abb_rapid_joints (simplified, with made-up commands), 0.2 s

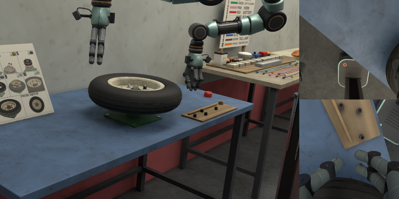R joints -26 27 107 25 -79 -113, 281 -357 138, 0 0 -100, -51 86 0, 16, tips 0 -17 145, 12 16 146, -12 16 147. L joints 49 -15 45 -10 -96 101, 637 90 315, 0 0 -100, 0 -100 0, 126, tips 0 75 145, 12 -74 147, -12 -74 147. Torso joints 939. Base. Camera 507 1303 528, -3 -96 -27, -100 1 9
T_ROB_R: MoveAbsJ [-25.5,27.2,106.6,24.9,-79.1,-113.2], v10, fine, tool0;
T_ROB_R: g_MoveTo 16.0;
T_ROB_R: Set_thumb [0.0,-17.2,145.4];
T_ROB_R: Set_index [11.5,16.0,146.3];
T_ROB_R: Set_middle [-11.5,15.9,146.7];
T_ROB_L: MoveAbsJ [49.4,-15.1,45.1,-9.8,-95.5,100.7], v10, fine, tool0;
T_ROB_L: g_MoveTo 126.1;
T_ROB_L: Set_thumb [0.0,75.1,145.4];
T_ROB_L: Set_index [11.5,-74.1,146.5];
T_ROB_L: Set_middle [-11.5,-74.1,146.5];
Set_torso [938.5];
Set_base [0.0,0.0,0.0];

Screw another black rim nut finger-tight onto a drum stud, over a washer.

T_ROB_R: MoveAbsJ [-30.0,26.2,101.4,24.0,-70.1,-115.1], v300, fine, tool0;
T_ROB_R: g_MoveTo 15.9;
T_ROB_R: Set_thumb [0.0,-17.3,145.3];
T_ROB_R: Set_index [11.5,16.3,146.4];
T_ROB_R: Set_middle [-11.5,16.0,146.6];
T_ROB_L: MoveAbsJ [49.5,-15.1,45.0,-9.8,-95.5,100.7], v10, fine, tool0;
Set_base [0.0,0.1,0.0];
